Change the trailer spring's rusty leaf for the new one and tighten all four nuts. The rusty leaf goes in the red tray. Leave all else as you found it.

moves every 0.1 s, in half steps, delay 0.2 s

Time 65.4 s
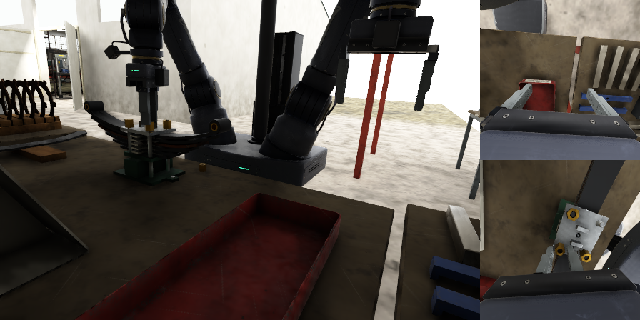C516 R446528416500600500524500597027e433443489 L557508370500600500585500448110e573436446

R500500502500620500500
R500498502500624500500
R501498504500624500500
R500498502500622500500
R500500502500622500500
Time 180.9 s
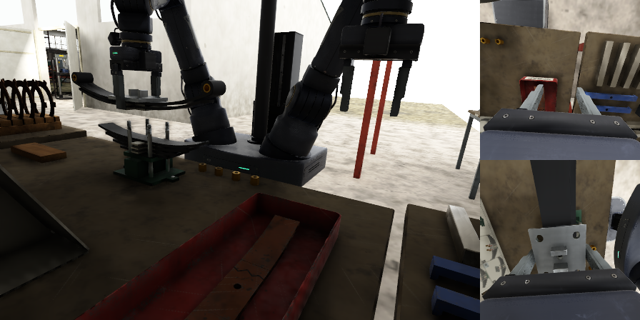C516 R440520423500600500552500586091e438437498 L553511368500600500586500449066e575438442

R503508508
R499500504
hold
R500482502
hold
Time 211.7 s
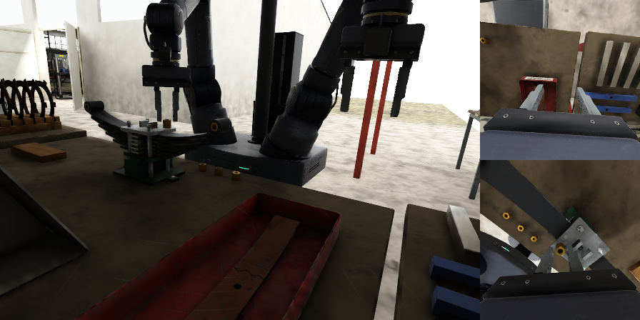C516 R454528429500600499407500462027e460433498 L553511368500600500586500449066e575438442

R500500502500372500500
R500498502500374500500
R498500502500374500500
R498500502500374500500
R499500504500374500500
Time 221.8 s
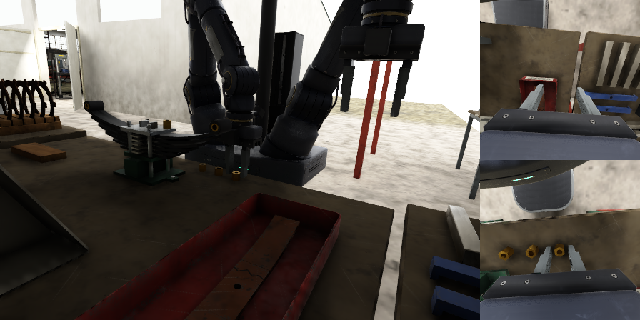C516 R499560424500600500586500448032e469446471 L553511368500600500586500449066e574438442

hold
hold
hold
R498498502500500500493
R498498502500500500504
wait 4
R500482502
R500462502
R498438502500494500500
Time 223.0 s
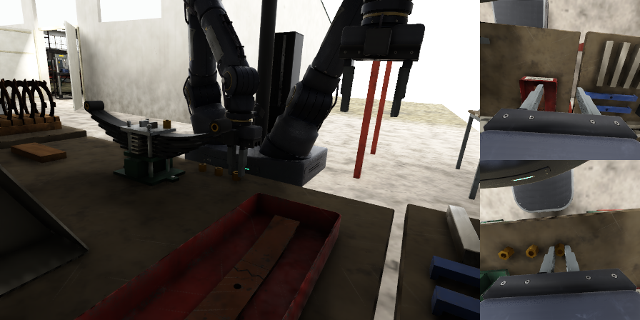C516 R499560424500600500586500448018e469446471 L553511368500600500586500449066e574438442

R496422503500482500500
R490414502500450500500
R484414503500418500500
R478416502500396500500
R476416502500388500500
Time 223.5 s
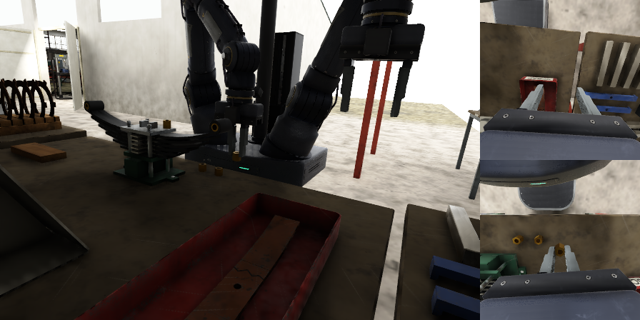C516 R499545424500600500593500463018e464441478 L553511368500600500586500449066e574438442

R472422503500384500500
R468430504500386500500
R456440504500384500500
R441454502500386500500
R423472504500386500500
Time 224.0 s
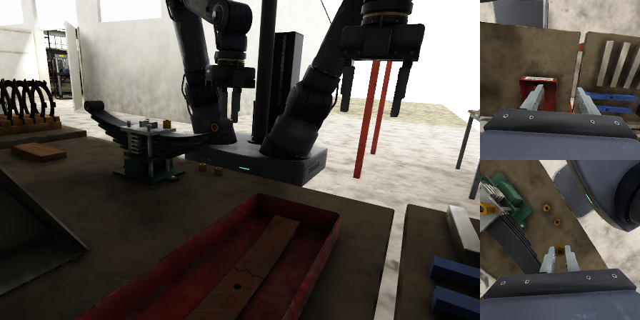C516 R492524424500600500583500556018e450439485 L553511368500600500586500449066e575438442

R409488504500386500500
R397498504500382500500
R391504503500382500500
R389506504498384500500
R389506504498384500500
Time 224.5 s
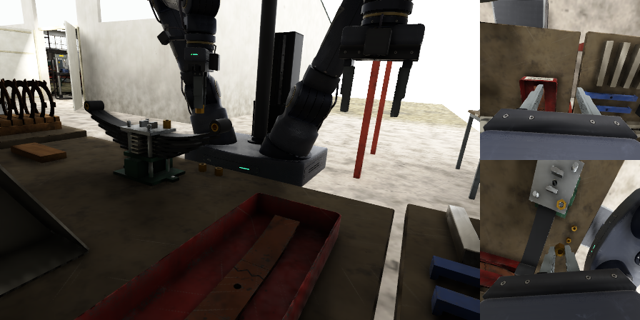C516 R472518425500600500497500600018e436440492 L553511368500600500586500449066e575438442

R393504505498386500500
R395504505500388502500
R405504505500400502500
R423506504500416500500
R445508502498440500500
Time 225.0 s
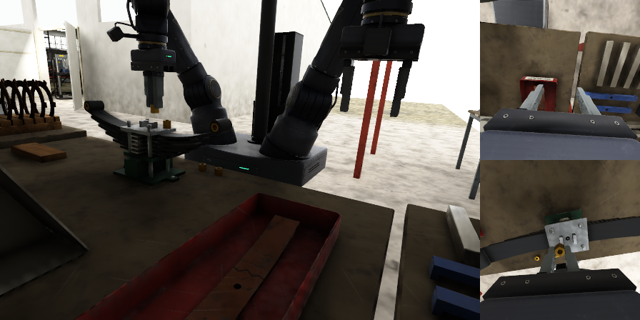C516 R445520425500600500414500551018e423444499 L553511368500600500586500449066e575438442

R466510502500462500500
R482516501500478500500
R490522502500488500500
R496516503
hold
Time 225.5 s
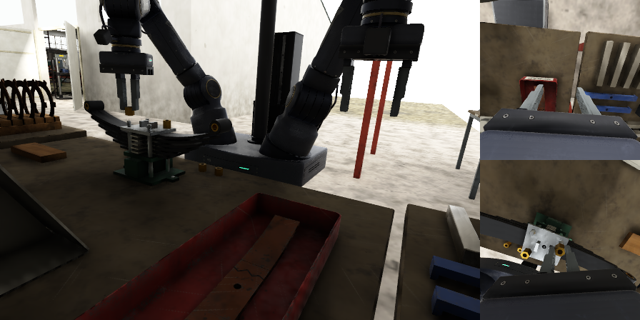C516 R431522426500600500400500505018e417447501 L553511368500600500586500449066e575438442

hold
hold
R500500502
R500504502
R500506502
R500508502
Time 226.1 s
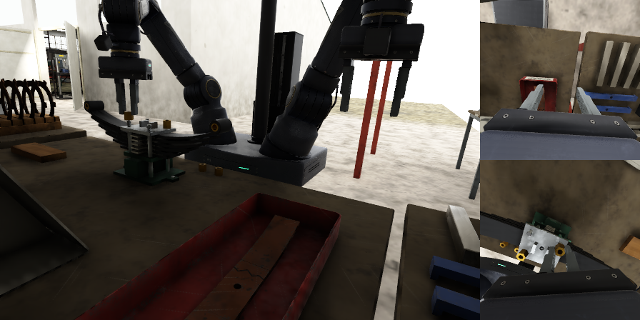C516 R431525426500600500400500503018e417448501 L553511368500600500586500449066e575438442

R500508502
R500508502
R500508502
R500508502
R500506502
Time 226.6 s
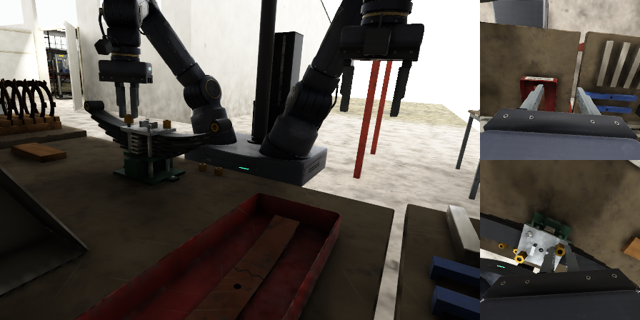C516 R431527426500600500400500503018e416448500 L553511368500600500586500449066e575438442

R500502502
hold
hold
R500502502500526500500
R500502502500556500500
R500502502500590500500
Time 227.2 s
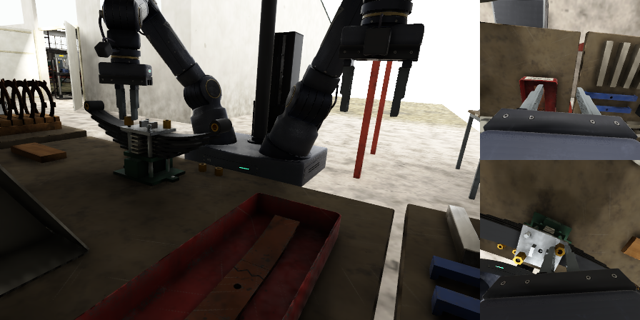C516 R431528426500600500400500504018e416448500 L553511368500600500586500449066e575438442

R500502502500612500500
R500502502500626500500
R500502502500626500500
R500502502500628500500
R500502502500628500500
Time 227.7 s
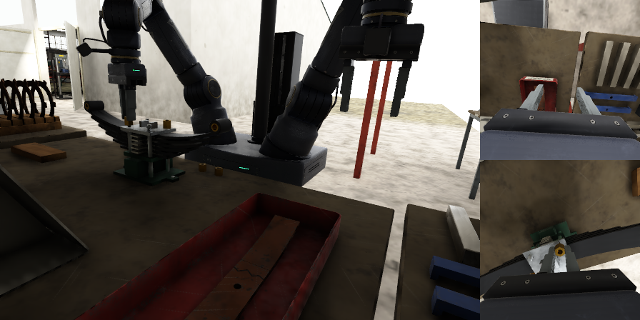C516 R431528426500600500440500580018e420445500 L553511368500600500586500449066e575438442

R500502502500630500500
R500502502500628500500
R500502502500628500500
R500502502500630500500
R500502502500630500500
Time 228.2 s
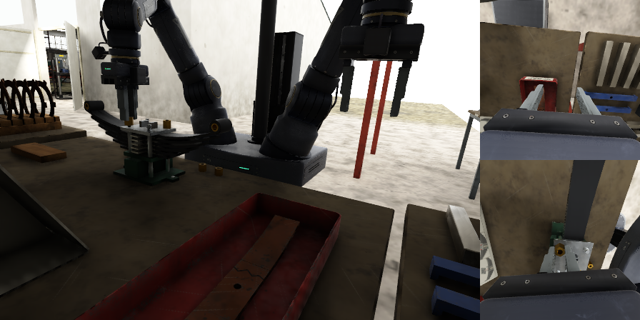C516 R431528426500600500545500589018e426442499 L553511368500600500586500449066e575438442

R500502502500628500500
R500502502500628500500
R500502502500628500500
R500502502500628498500
R500502502500630498500
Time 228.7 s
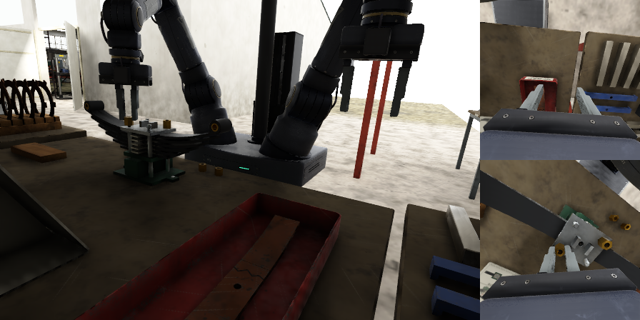C516 R431528426500600500600500499018e431440498 L553511368500600500586500449066e574438442

R500502502500630500500
R500502502500630500500
R500502502500628500500
R500502502500628500500
R500502502500628500500
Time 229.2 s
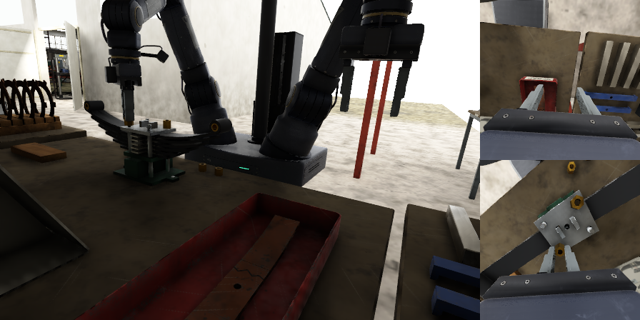C516 R431528426500600500542500409018e437438497 L553511368500600500586500449066e574438442

R500502502500628500500
R500502502500626500500
R500502502500628500500
R500502502500630500500
R500502502500626500500
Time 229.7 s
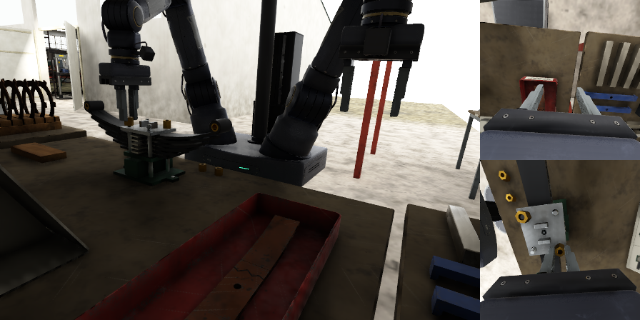C516 R431528426500600500437500422018e443437496 L553511368500600500586500449066e575438442

R500502502500606500500
R500502502500578500510
R500500502500544500509
R500498502
hold
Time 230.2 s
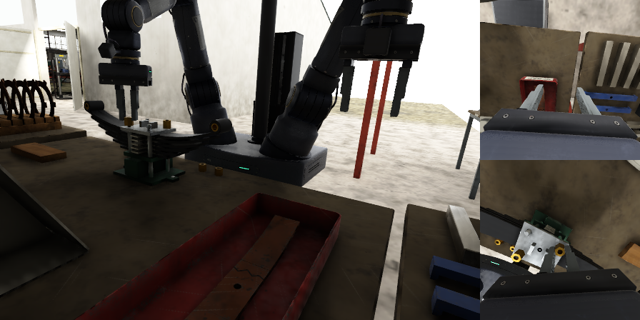C516 R431528426500600500400500500018e449436494 L553511368500600500586500449066e575438442

hold
hold
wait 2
R500498502500474500500
R502498502500444500500
R500498502498412500500
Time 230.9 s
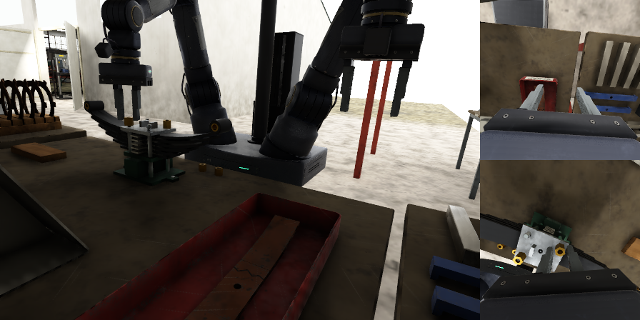C516 R431528426500600500400500502027e450436494 L553511368500600500586500449066e575438442

R498498502498390500500
R500498502500376500500
R500500502500374500500
R500500502500372500500
R498500502500376500500
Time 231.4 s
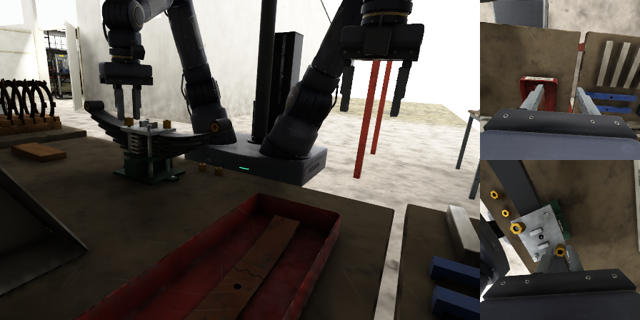C516 R431528425500600500436500423027e445436496 L553511368500600500586500449066e575438442

R500498502500372500500
R500498502500374500500
R501498504500376500500
R501500504500374500500
R498500502500374500500
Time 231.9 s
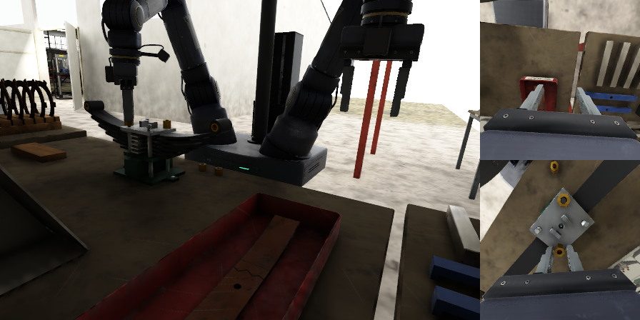C516 R431528425500600500541500409027e438438497 L553511368500600500586500449066e575438442

R498500502500374500500
R500498502500372500500
R500498502500374500500
R500498502500372500500
R498500502500374500500
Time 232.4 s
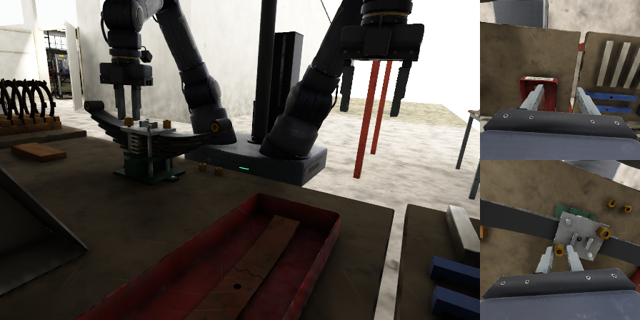C516 R431528426500600500600500496027e433439498 L553511368500600500586500449066e575438442

R500500502500374500500
R500500502500374500500
R500498502500372500500
R498498502500372500500
R500500502500376500500
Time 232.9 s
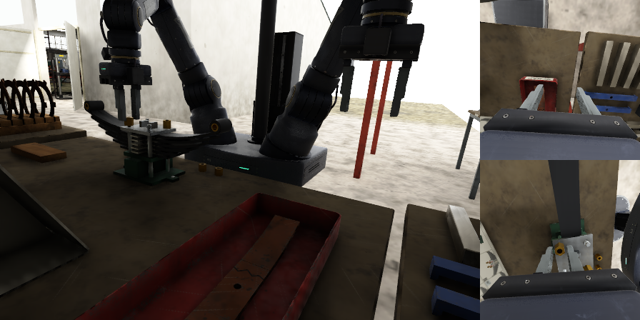C516 R431528425500600500547500588027e428441499 L553511368500600500586500449066e575438442

R500500502498374500500
R500500502498372500500
R500498502500372500500
R500498502500372500500
R500498502500376500485
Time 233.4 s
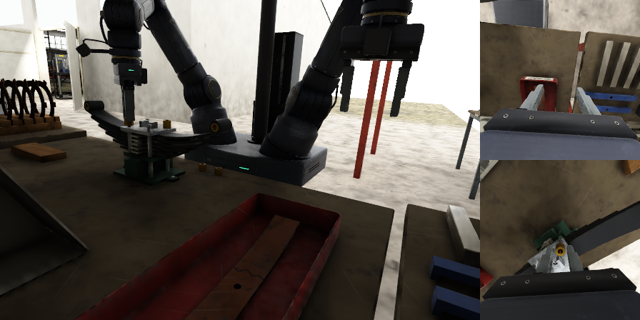C516 R431528425500600500442500581027e423444500 L553511368500600500586500449066e575438442

R501500504500398500500
R500500502500424500500
R502500502500458498500
R502500500500488498500
R502500500498524500500
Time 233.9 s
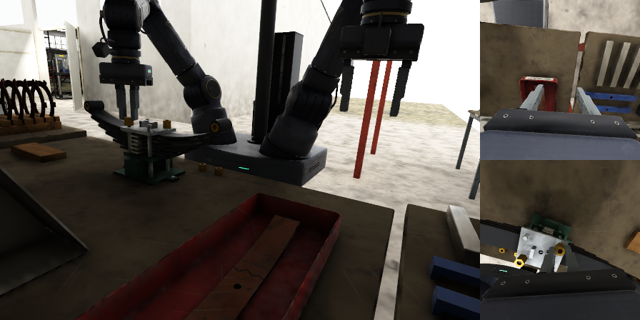C516 R431528426500600500400500506019e418447500 L552511368500600500586500449066e575438442

R502500500498554500493
R502500500500588500504
R502500500500612500500
R502500500498628500500
R500500500498630500500
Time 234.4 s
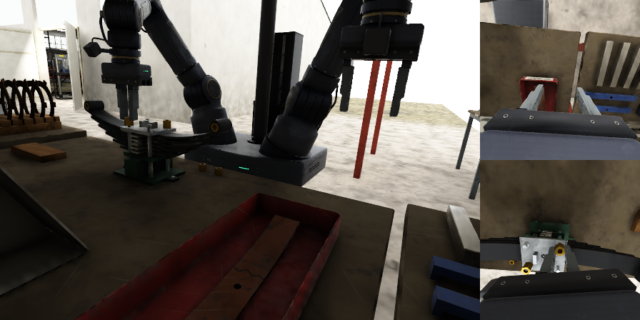C516 R431528426500600500411500545018e419446500 L552511368500600500586500449066e574438442

R500500500498632500500
R500500502500628500500
R500500502500630500500
R500500502500628500500
R500500502500628500500
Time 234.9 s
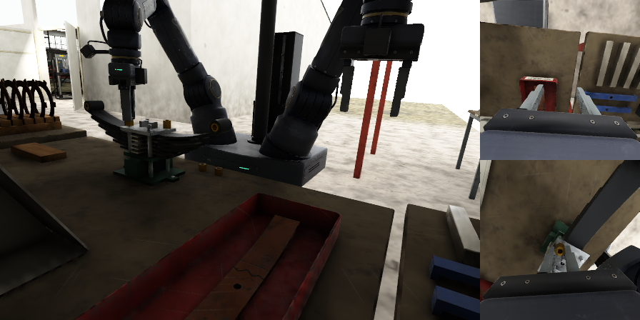C516 R431528426500600500502500600018e425443499 L553511368500600500586500449066e575438442

R500500502500628500500
R500500502500624500500
R500500502500626500500
R500500502500626500500
R503500504500630500500
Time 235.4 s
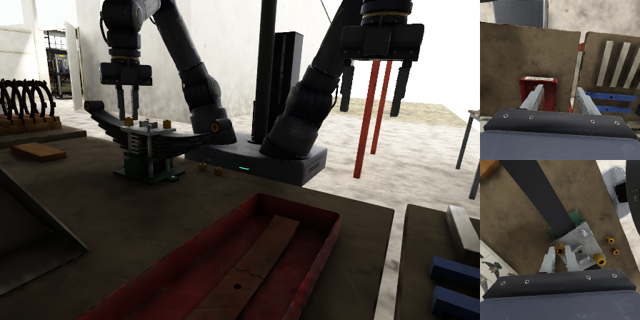C516 R431528425500600500591500542018e430440498 L553511368500600500586500449066e575438442

R503500504500628500500
R503500504500624500500
R503500504500626500500
R503500504500628500500
R503500504500628500500
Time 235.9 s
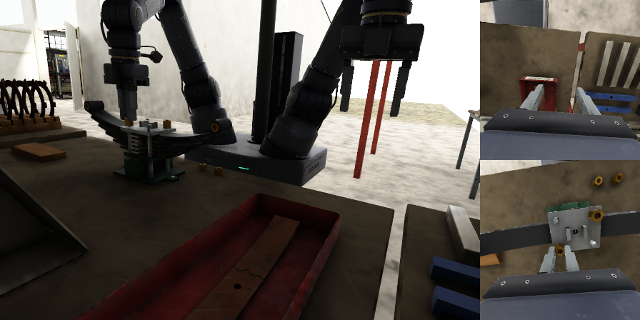C516 R431528425500600500577500437018e435438498 L552511368500600500586500449066e575438442

R502500502500626498500
R502500502500626498500
R502500502500628500500
R502500502500628500500
R502500502500626500500e519496493
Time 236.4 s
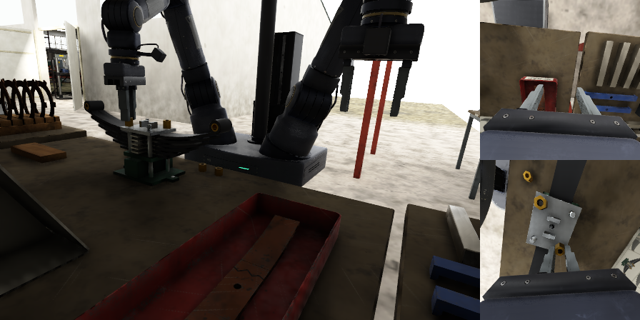C516 R431528426500600500476500403018e441437496 L553511368500600500586500449066e574438442

R502500502500628500500
R502500502500622500500
R502500502500602500500
R502500500500578500510
R502498500500544500509
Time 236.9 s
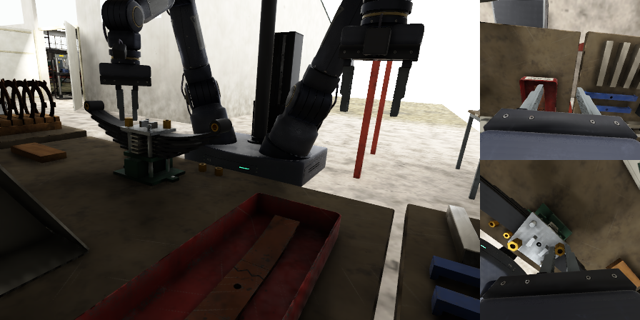C516 R431528426500600500403500476018e447436495 L553511368500600500586500449066e575438442

R502496500
hold
hold
hold
hold
hold
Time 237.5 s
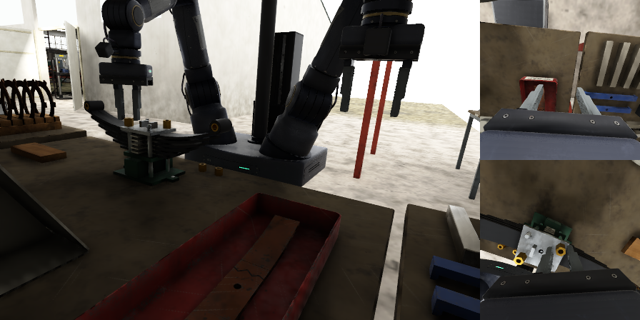C516 R431528425500600500400500503027e450436494 L553511368500600500586500449066e575438442

R499500504498474500500
R499500504498444500500
R501500504500410500500
R500498502500388500500
R500498500500378500500
R498498502500376500500
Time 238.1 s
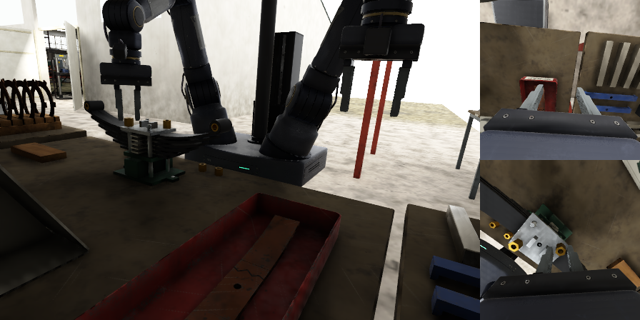C516 R431528426500600500409500458027e447436495 L553511368500600500586500449066e575438442

R498500502500372500500
R500500502500372500500
R500500502500374500500
R500498502500374500500
R499498504500374500500
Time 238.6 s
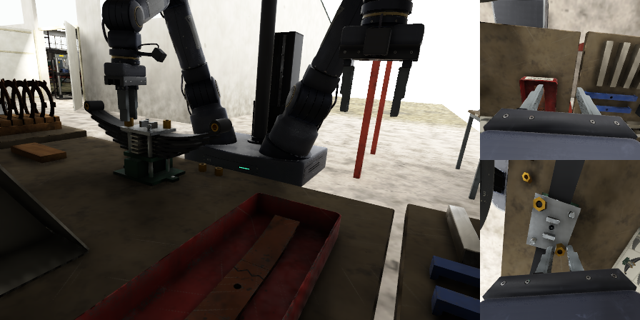C516 R431528426500600500497500400027e441437497 L553511368500600500586500449066e575438442

R500498502500372500500
R500500502500376500500
R500500502500374500500
R499498504500372500500
R498498502500374500500
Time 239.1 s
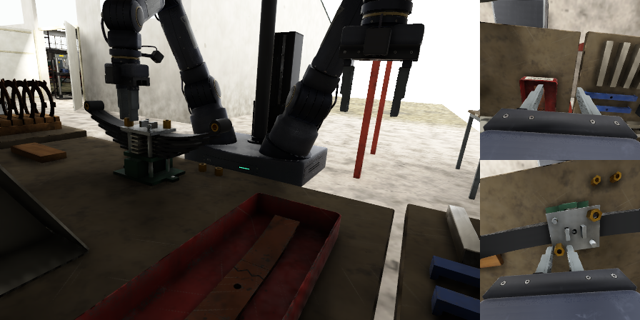C516 R431528425500600500588500453027e435438498 L553511368500600500586500449066e575438442

R500498502500374500500
R500500502500372500500
R500500502500374500500
R500500502500376500500
R500498502500374500500
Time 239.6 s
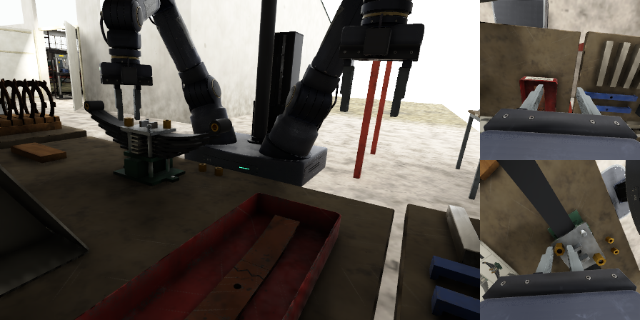C516 R431528426500600500581500559027e430440499 L553511368500600500586500449066e575438442

R500498502500372500500
R500500502500374500500
R500500502498374500500
R500500502498372500500
R500498502500372500500
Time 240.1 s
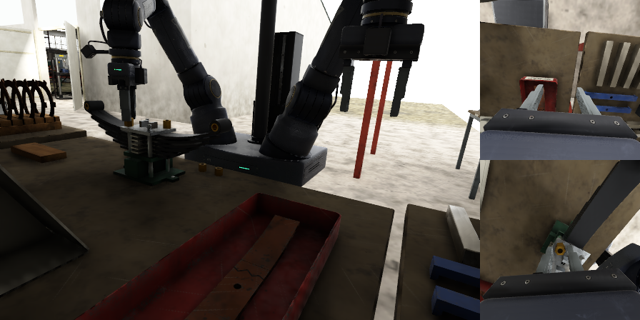C516 R431528426500600500483500598027e425443499 L553511368500600500586500449066e575438442

R498498502500370500500
R498498502500380500485
R501500504500398500500
R502500502500422500500
R500500502500458500500
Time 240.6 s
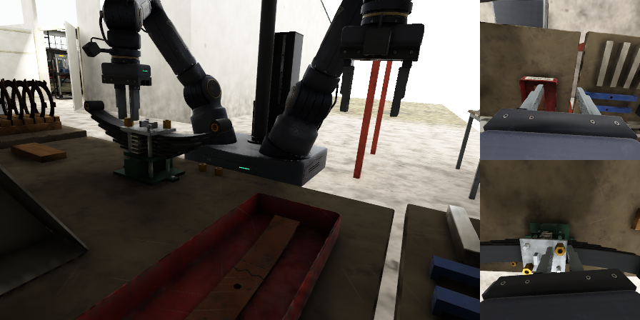C516 R431528426500600500404500529027e419446500 L553511368500600500586500449066e575438442

R502498502500488498500
R502498502500524498500
R502498502500554498500
R502500502500588500493
R502500502500612500504
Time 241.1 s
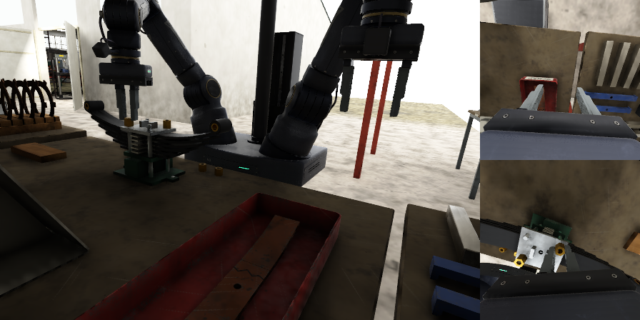C516 R431528426500600500401500515018e418447500 L552511368500600500586500449066e574438442

R500500502500624500500
R500500502500626500500
R500500502500628500500
R500500502500628500500
R500500502500624500500
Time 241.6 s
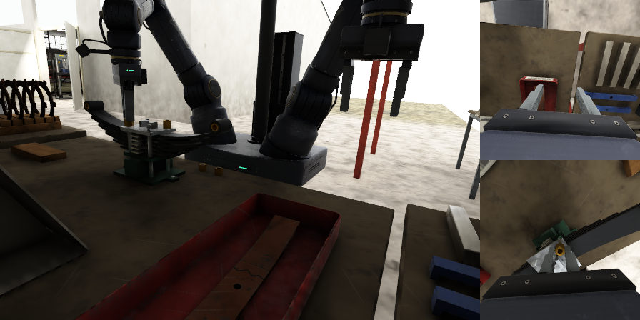C516 R431528426500600500460500592018e422444499 L553511368500600500586500449066e574438442

R500500502500628500500
R500500502500628500500
R500500502500626500500
R500500502500626500500
R500500502500628500500
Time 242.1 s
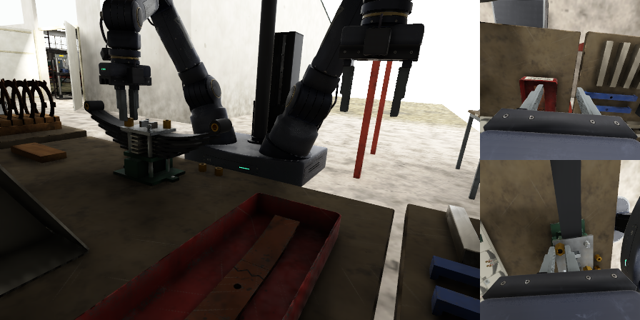C516 R431528426500600500564500577018e428441499 L553511368500600500586500449066e575438442

R501500504500626500500
R501500504500624500500
R503500504502626500500
R503500504502628500500
R503500504500626500500
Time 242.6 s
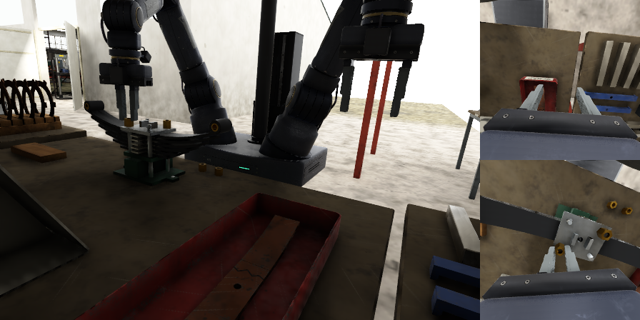C516 R431528426500600500597500476018e433439498 L553511368500600500586500449066e575438442

R502498502500628500500
R502498502500628498500
R502498502500626498500
R502498502500624500500
R502498502500626500500
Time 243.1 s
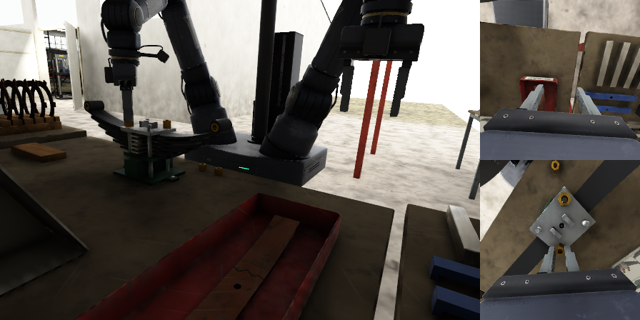C516 R431528426500600500520500402018e439437497 L553511368500600500586500449066e575438442

R502498502500626500500
R502498502500628500500e519498495
R502498502500626500500
R502498502500624500500
R502498502500606500500
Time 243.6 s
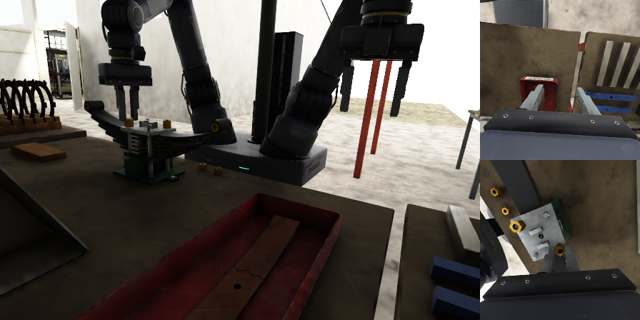C516 R431528426500600500422500438018e445436495 L553511368500600500586500449066e575438442

R502498502500576500510
R502498502500542500509
R502496502
hold
hold
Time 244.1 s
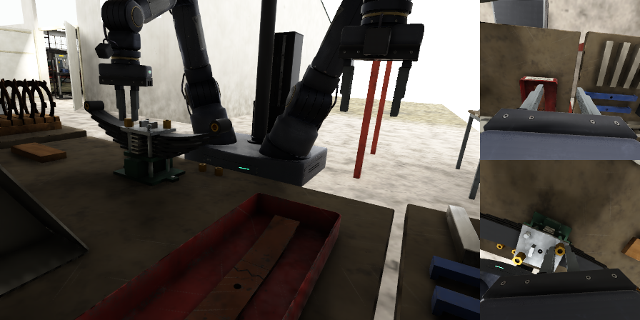C516 R431528426500600500400500503027e449436494 L553511368500600500586500449066e575438442

hold
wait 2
R498498502500474500500
R498498502500444500500
R498498502498412500500
R498500502498390500500
